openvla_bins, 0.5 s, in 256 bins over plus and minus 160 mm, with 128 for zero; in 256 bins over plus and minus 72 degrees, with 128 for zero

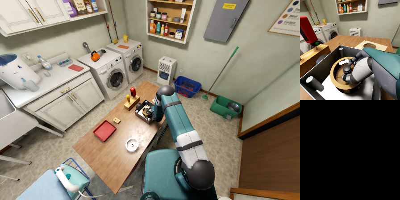R -23 110 1046, -65 23 73, 48 -63 62, 20, tips 15 22 124, 15 72 125, 6 44 74. Base. Camera 955, 0 -63 -78

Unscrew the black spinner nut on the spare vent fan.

128 127 128 125 130 120 11 129 137 126 129 118 126 128 128 126 128 128 128
